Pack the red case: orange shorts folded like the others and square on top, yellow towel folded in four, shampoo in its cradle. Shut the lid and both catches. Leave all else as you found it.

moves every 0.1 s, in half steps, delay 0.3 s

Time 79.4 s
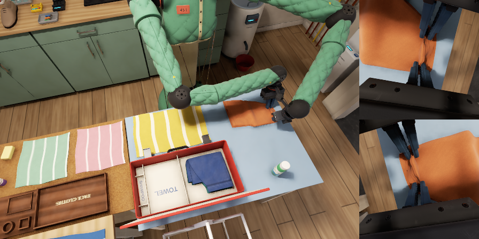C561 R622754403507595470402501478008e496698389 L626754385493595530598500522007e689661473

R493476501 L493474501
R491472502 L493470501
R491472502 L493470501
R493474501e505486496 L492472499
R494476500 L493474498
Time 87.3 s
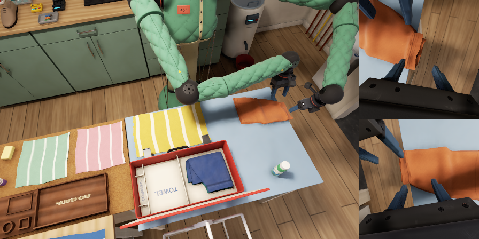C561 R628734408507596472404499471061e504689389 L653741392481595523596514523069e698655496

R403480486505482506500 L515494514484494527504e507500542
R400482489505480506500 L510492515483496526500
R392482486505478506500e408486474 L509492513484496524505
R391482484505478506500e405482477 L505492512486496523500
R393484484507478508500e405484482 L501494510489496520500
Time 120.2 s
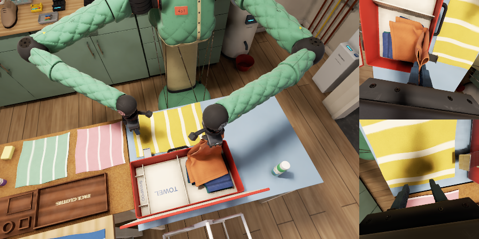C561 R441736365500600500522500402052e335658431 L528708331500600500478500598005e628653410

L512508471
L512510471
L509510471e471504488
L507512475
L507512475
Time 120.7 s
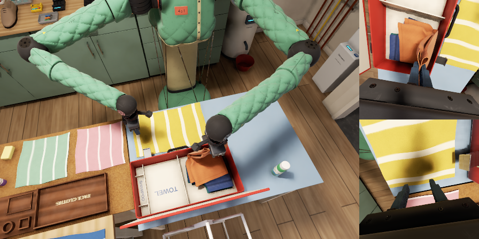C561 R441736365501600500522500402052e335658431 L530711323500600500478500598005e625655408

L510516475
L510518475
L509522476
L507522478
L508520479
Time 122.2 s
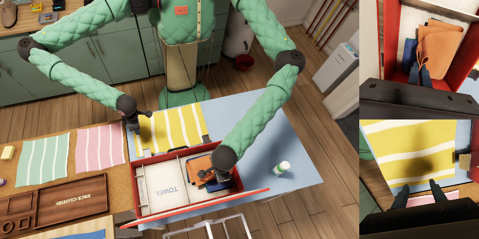C561 R441736365500600500522500402052e335658431 L535730303500600500478500598005e613663404

L503506500
hold
hold
hold
L501502502
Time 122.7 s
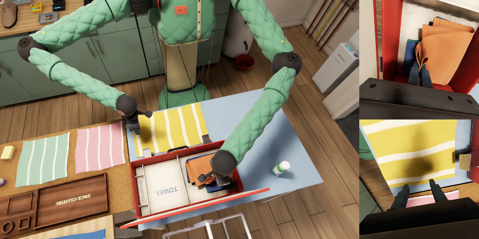C561 R441736365501600500522500402052e335658431 L536735301500600500478500598005e611665404

L501508502
L501514502
L503516500
L503518500
L503516500
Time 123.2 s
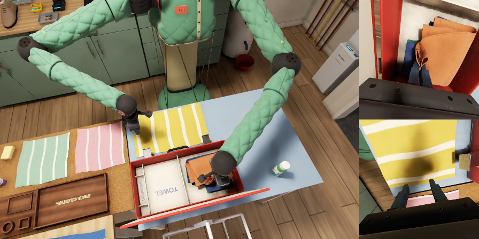C561 R441736365501600500522500402052e335658431 L536737301500600500478500598005e610666404

L503514500
L501512502
hold
hold
L501500502
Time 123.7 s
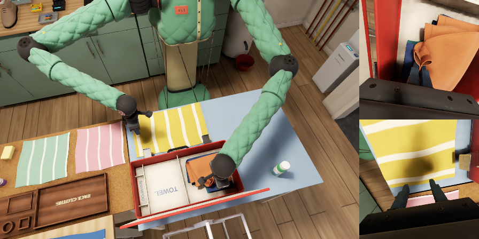C561 R441736365501600500522500402052e335658431 L536742300500600500478500598005e609669404

hold
hold
L502500499497500500510
L503500495493500498518
L505498490490500498500
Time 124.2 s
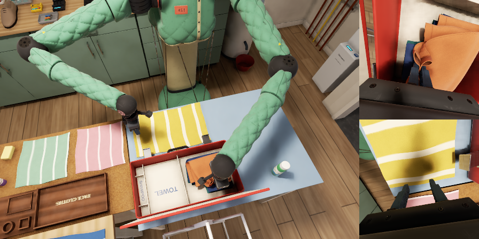C561 R441736365501600500522500402052e335658431 L536742300500600500478500598005e609669404

L504494489490500498512
L504494489490500498500
L504496489490500498511
L505498493492500499500
L503498495494500500500
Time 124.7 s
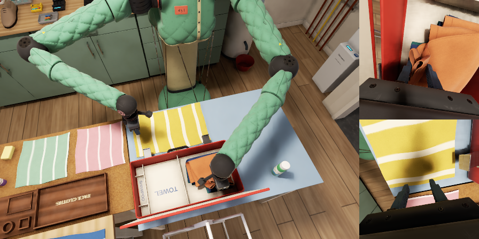C561 R441736365500600500522500402052e335658431 L537743297502600493478507597035e609669404

L505496496e476500491
L503492497
L503490500
L501488502
L501484504
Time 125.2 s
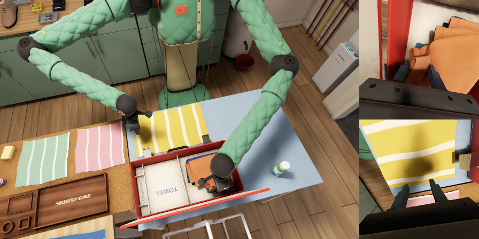C561 R441736365500600500522500402052e335658431 L537742295503599488479512597046e609668404

L500480506
L499474508
L501470510
L501466513
L499464514
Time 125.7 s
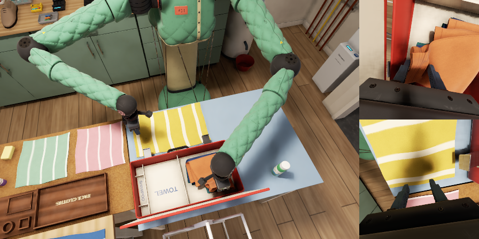C561 R441736365501600500522500402052e335658431 L537739295503599488478512597046e610667404

L496464514
L498468513
L499470511
L499474511
Le485494495
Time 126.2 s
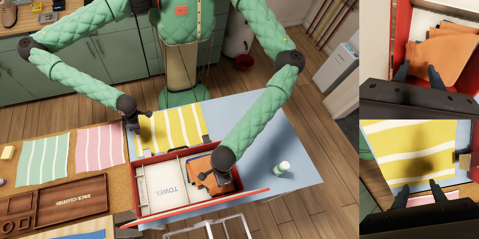C561 R441736365501600500522500402052e335658431 L536731298503599488479512597046e613663404

L502494506
L503496503
hold
hold
hold
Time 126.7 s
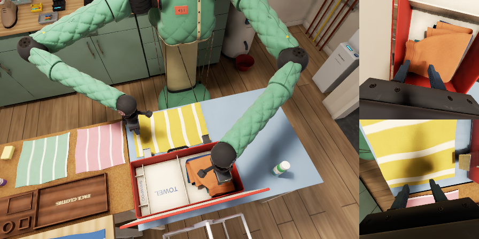C561 R441736365501600500522500402052e335658431 L536727299503599488479512597046e615660405

L495504512503500500500
L489512520506500500500
L484520527507500502500
L482524531510500502500
L481524533511500504500
L481524530508500503500
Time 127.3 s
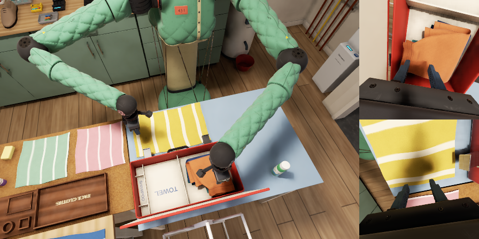C561 R441736365501600500522500402052e335658431 L535729301503599490479510597046e614661405

L485524526507500502500
L490522522506500500500
L492516515
L495514510
L497514508
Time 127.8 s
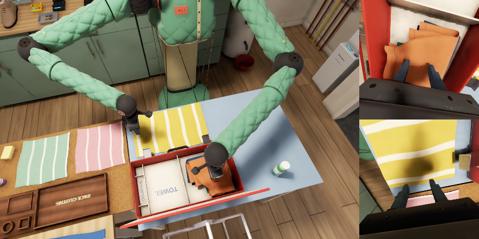C561 R441736365501600500522500402052e335658431 L530736308501600499478501598046e613667405

L497516508
L498514507
L500510506
L500506506
L498502504e479506494
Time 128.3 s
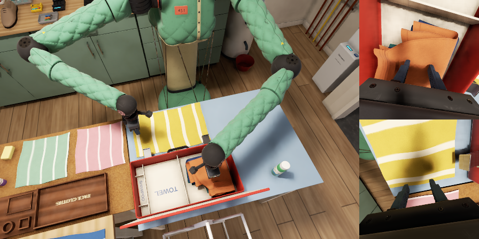C561 R441736365501600500522500402052e335658431 L528741311501600500478500598046e612670405

L500500503e482500495
hold
hold
hold
L500498506
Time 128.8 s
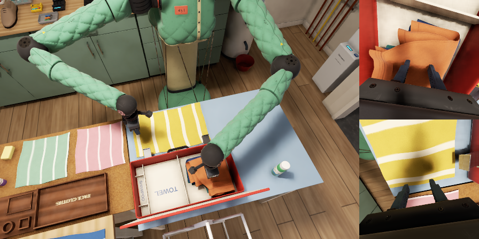C561 R441736365501600500522500402052e335658431 L528744311501600500478500598046e612670405

L499498508
L499500511
L499500514
L498498515
L499498514
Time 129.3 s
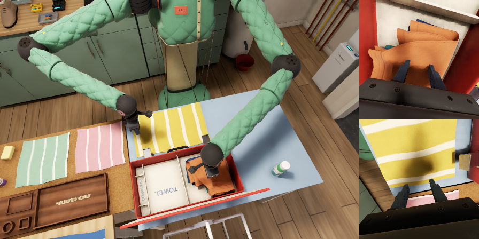C561 R441736365501600500522500402052e335658431 L527744312501600500478500598046e612670405

L501500513
L501500510
L501498507
hold
hold
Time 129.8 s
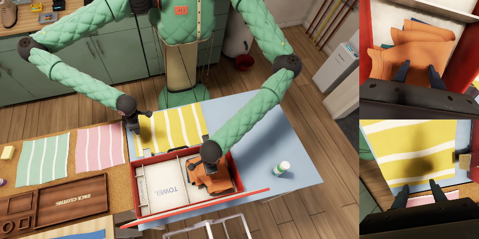C561 R441736365501600500522500402052e335658431 L527744315501600500478500598046e614670406

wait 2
L501488504
L502476506
L504464505
L504458505
L501456507
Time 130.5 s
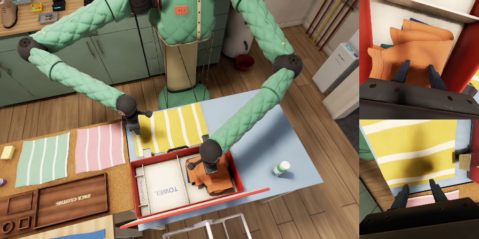C561 R441736365501600500522500402052e335658431 L526742315501600500478500598046e614670406

L501458507
L501464507
L502470509e490488495
L500476516
L503480524
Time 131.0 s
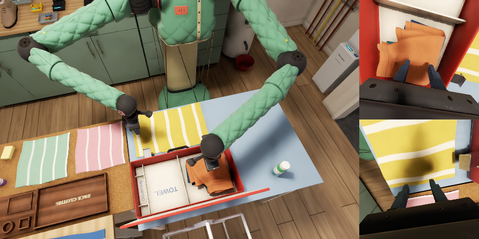C561 R441736365501600500522500402052e335658431 L527732316501600500478500598046e616666406

L503486537
L502486548500500500503
L500488558
L500488567e523502512
L499488572e523502512
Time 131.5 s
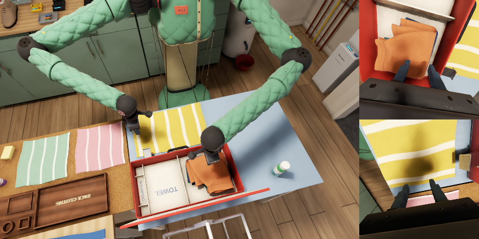C561 R441736365501600500522500402052e335658431 L527728323501600500478501598046e620663407

L499490575e525504513
L499492575e522508513
L499492572e522506513
L497494569e518508511
L497496564e514510509
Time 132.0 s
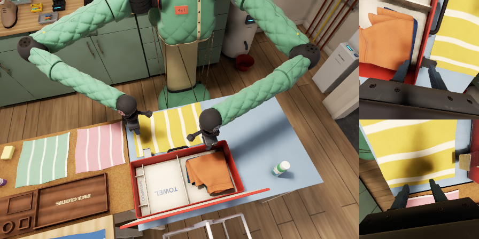C561 R441736365501600500522500402052e335658431 L526725341501600499478501598049e630662412

L497500558e509510508
L498506555e509512508
L498512555e509514508
L496516556
L493518556
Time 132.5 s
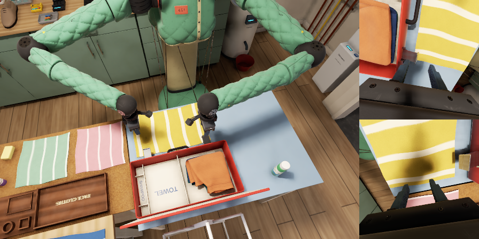C561 R441736365501600500522500402052e335658431 L526725358501600499478501598049e637663416

L495522555
L497524551
L498524547
L497526545
L497524540
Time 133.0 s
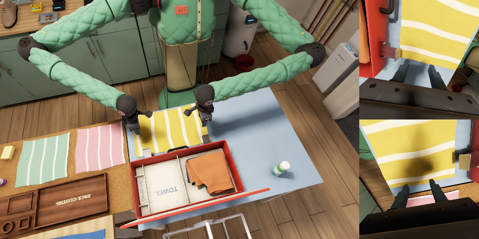C561 R441736365501600500522500402052e335658431 L524731372501600500478501598049e641667419

L496520532
L497514524
L499508514
hold
hold
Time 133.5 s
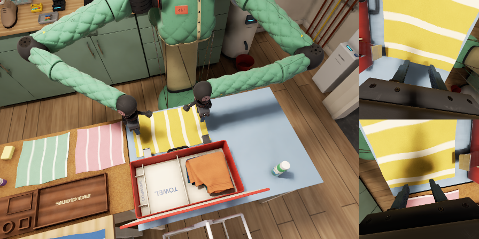C561 R441736365501600500522500402052e335658431 L523738382501600500478500598049e642672421

hold
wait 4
R498510501500500500497 L501508502e495504497
R497524500500500500496 L503520503500500500497e493510498
R497534500 L503530503e496518501
R496538498 L503534503e494524502
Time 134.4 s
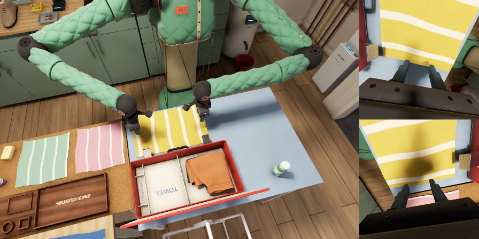C561 R441736365501600500522500402052e335658431 L523739383501600500478500598049e642673421

R496540498 L503534503e494524502
R496540501498500501497 L501534504e494524502
R498536501 L501532504e493520501
R498528501 L503524503498500501497e496514501
R498520501 L501516502498500501497
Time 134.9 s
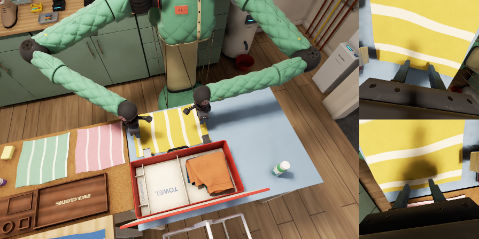C561 R440747365500600500522500402044e336660431 L523748383501600500478500598046e642676422

R501514502 L501514502
R501508502 L501510502
R501508502 L503510503
R501506502 L501506504
R500504503 L501506504
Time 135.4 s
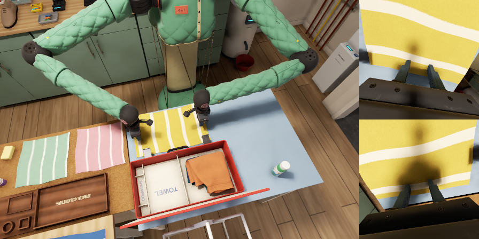C561 R440754364500600500522500402045e337663430 L523754383500600500478500598043e642680423

R500506503
hold
hold
R501504502500500500494 L500504503502500499495
R501502502500500500490 L500504503500500500490
R500502503500500500490 L503504503500500500490
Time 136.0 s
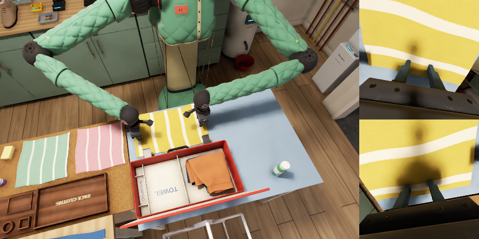C561 R439755364500600500522500402044e337663430 L523755383500600499478501598043e641681423

R500502503500500500490 L503502503500500500497
hold
hold
hold
R500502503500500500505
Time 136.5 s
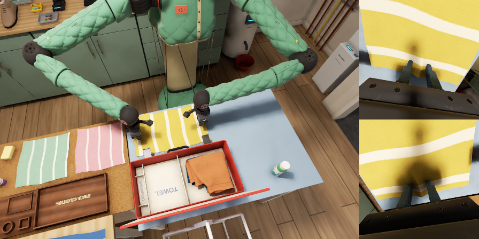C561 R439755364500600500522500402035e337663430 L523755383500600499478501598031e641680423

hold
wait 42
R500502503500500500493 L503504503500500500492
hold
L501502504500500500497
R500502503500500503497
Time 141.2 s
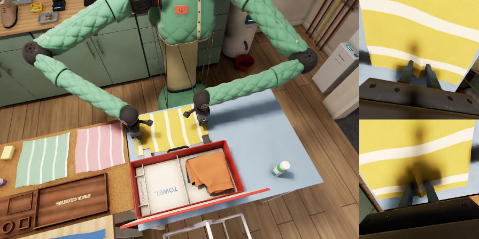C561 R439755364501600500522500402030e337663430 L523755383500600499478501598031e641680423

hold
R503502503500500500500
hold
R500502503500500500494 L503504503500500500494
hold
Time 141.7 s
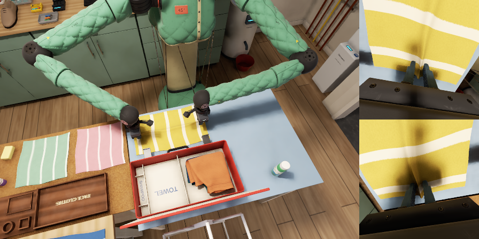C561 R439755364500600500522500402020e337663429 L523755383500600499478501598020e641681423

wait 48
R500502503500500500493 L503504503502500499493
R500502503500500500493 L503504503502500499493
R500502503500500500493 L503504503500500500493
L503504503500500500493
hold
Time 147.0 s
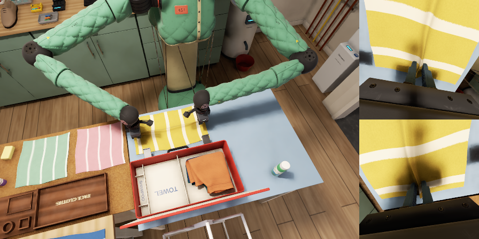C561 R439755364500600500522500402014e337663430 L523755383500600500478500598015e641681423

hold
hold
hold
hold
L503502503500500500490
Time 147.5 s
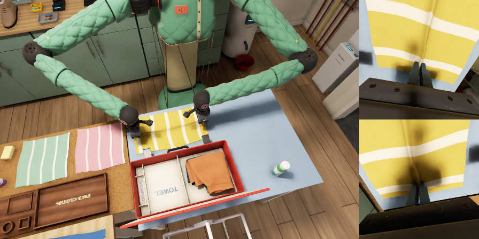C561 R439755364501600500522500402006e337663430 L523755383500600500478500598006e641681423

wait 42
R500496503 L503496503
R500490503 L503490503
R501482502 L501482502
R501472502 L501474502
R500466503 L503468503
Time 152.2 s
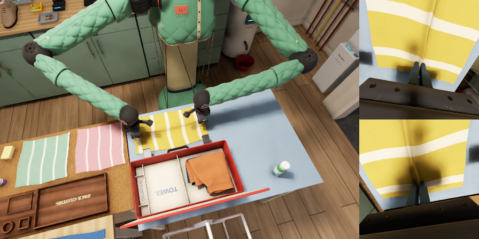C561 R439754364501600500522500402006e337663430 L523755383500600500478500598004e641680423

R501466504 L503468503
R501466502 L501466502
R500466500 L503466500
R500466500 L503466500
R501466502 L501468502
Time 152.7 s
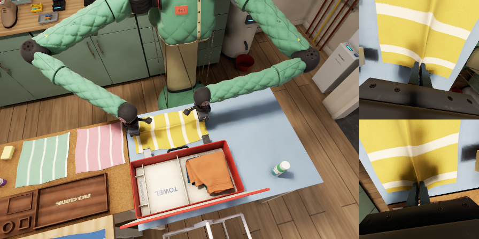C561 R439748364501600500522500402006e336661431 L523748383500600500478500598004e642678423

R501464502 L503466500
R502464499 L503464500e499478493
R502462496 L504462499
R502460496 L503460497
R502460496 L503460495
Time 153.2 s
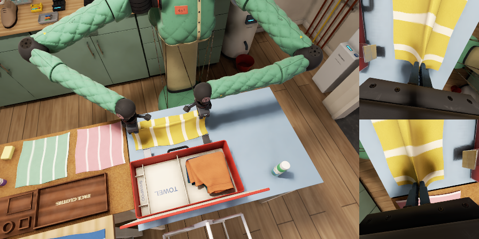C561 R439739364501600500522500402006e335659432 L524740383500600500478500598004e643673422

R503460495 L505460493
R502462493e509492486 L505464493
R503466492e508488485 L505468493
R503474492e510492484 L503474492
R504480489e510502484 L505480490
